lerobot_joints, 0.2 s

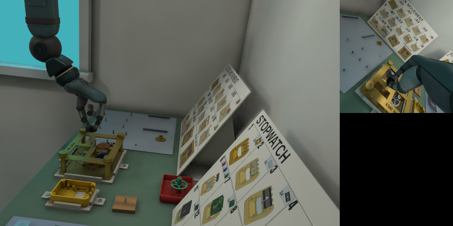R joints 27 50 127 -34 0, 468 -193 904, 0 0 -100, 89 -46 0, 1, tips 15 34 124, 16 56 125, 7 45 63. Torso joints 792. Base. Camera 257 -950 1230, 49 80 -33, 87 -49 10
{"j1.pos": 27.3, "j2.pos": 50.1, "j3.pos": 127.2, "j4.pos": -34.4, "j5.pos": 0.2, "grip.pos": 1, "thumb_x.pos": 15.0, "thumb_y.pos": 34.5, "thumb_z.pos": 124.1, "index_x.pos": 16.0, "index_y.pos": 56.2, "index_z.pos": 125.5, "middle_x.pos": 6.6, "middle_y.pos": 44.9, "middle_z.pos": 62.6, "t1.pos": 792.0, "forward.pos": 0.0, "left.pos": 0.0, "turn_left.pos": 0.0}

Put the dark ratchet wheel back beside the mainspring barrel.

{"j1.pos": 27.6, "j2.pos": 50.8, "j3.pos": 127.6, "j4.pos": -35.6, "j5.pos": 0.2, "grip.pos": 0, "thumb_x.pos": 15.8, "thumb_y.pos": 40.9, "thumb_z.pos": 122.5, "index_x.pos": 17.1, "index_y.pos": 49.1, "index_z.pos": 123.2, "middle_x.pos": 6.6, "middle_y.pos": 44.9, "middle_z.pos": 62.4, "t1.pos": 792.1, "forward.pos": -0.1, "left.pos": 0.0, "turn_left.pos": 0.0}
